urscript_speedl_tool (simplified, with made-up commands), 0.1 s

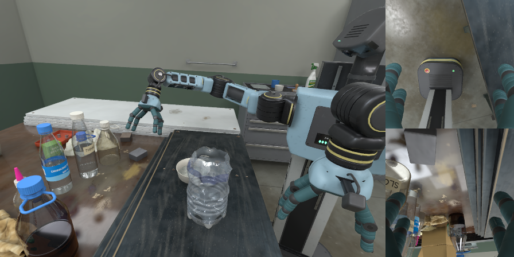R -179 296 676, -16 81 -56, 93 -6 -36, 106, tips 19 -61 131, 19 61 131, -19 61 132, -19 -62 132. L 254 289 259, 0 100 0, -89 0 46, 112, tips 19 66 131, 19 -66 131, -19 -66 131, -19 66 131. Camera 440, 2 39 92, 100 -4 0

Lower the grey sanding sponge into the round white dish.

right: speedl(in_tool([0.069, -0.093, 0.020, 0.29, 0.21, 0.19]), a=5)
right: rq_move(12)
right: set_thumb([0.000, 0.000, 0.000])
right: set_index([0.000, 0.000, 0.000])
right: set_middle([0.000, 0.000, 0.000])
right: set_ring([0.000, 0.000, 0.000])
left: speedl(in_tool([0.000, 0.000, 0.000, 0.00, 0.00, 0.00]), a=5)
left: rq_move(0)
left: set_thumb([0.000, 0.000, 0.000])
left: set_index([0.000, 0.000, 0.000])
left: set_middle([0.000, 0.000, 0.000])
left: set_ring([0.000, 0.000, 0.000])
